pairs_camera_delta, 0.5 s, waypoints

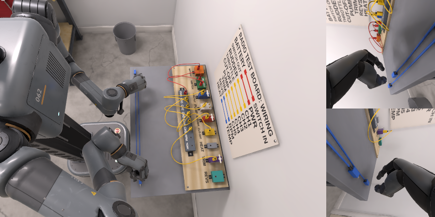R -98 286 738, 5 94 34, 99 0 -15, 7, tips 17 30 123, 25 63 125, 6 44 75, -13 41 67. L -127 -139 916, -11 -44 89, -96 26 1, 8, tips 17 -29 123, 25 -63 125, 6 -44 75, -13 -40 67. Base. Camera 850, 5 -38 -92

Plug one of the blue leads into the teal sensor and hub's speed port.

R: position x=+1 y=+8 z=+23 rotation rx=-1.7 ry=-1.8 rz=-2.6 grip=+1 thumb thumb_x=+0 thumb_y=+0 thumb_z=+0 index index_x=+1 index_y=+0 index_z=+0 middle middle_x=+0 middle_y=+0 middle_z=+0 ring ring_x=+0 ring_y=+0 ring_z=+0 | L: position x=-1 y=+13 z=+26 rotation rx=+1.5 ry=+0.6 rz=+2.6 grip=-1 thumb thumb_x=+0 thumb_y=+0 thumb_z=+0 index index_x=+0 index_y=+0 index_z=+0 middle middle_x=+0 middle_y=+0 middle_z=+0 ring ring_x=+0 ring_y=+0 ring_z=+0 | base forward=+0 left=+0 turn_left=+0.0
